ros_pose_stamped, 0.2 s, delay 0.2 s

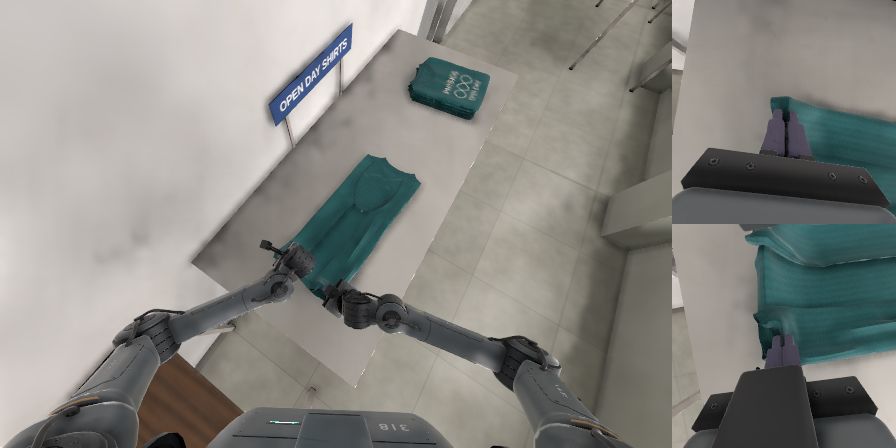R 292 30 888, 32 39 -86, 83 -56 5, 4. L 396 190 890, 26 41 -87, 83 -56 -2, 8. Base. Head 2 69. Camera 216 2 1679, 36 1 -93, 3 -100 0
right_pose: {position: {x: 0.2922, y: 0.0295, z: 0.8875}, orientation: {x: -0.848, y: -0.461, z: -0.242, w: 0.100}}
right_gripper: {position: 0.0040}
left_pose: {position: {x: 0.3965, y: 0.1898, z: 0.8900}, orientation: {x: -0.855, y: -0.453, z: -0.218, w: 0.127}}
left_gripper: {position: 0.0079}
base: {forward: 0.0000, left: 0.0000, turn_left: 0.000}
head: {pan: 0.032, tilt: 1.200}

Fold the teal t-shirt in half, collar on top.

right_pose: {position: {x: 0.3038, y: 0.0225, z: 0.9292}, orientation: {x: -0.851, y: -0.457, z: -0.232, w: 0.114}}
right_gripper: {position: 0.0061}
left_pose: {position: {x: 0.4084, y: 0.1813, z: 0.9309}, orientation: {x: -0.860, y: -0.455, z: -0.201, w: 0.117}}
left_gripper: {position: 0.0068}
base: {forward: 0.0000, left: -0.0001, turn_left: 0.000}
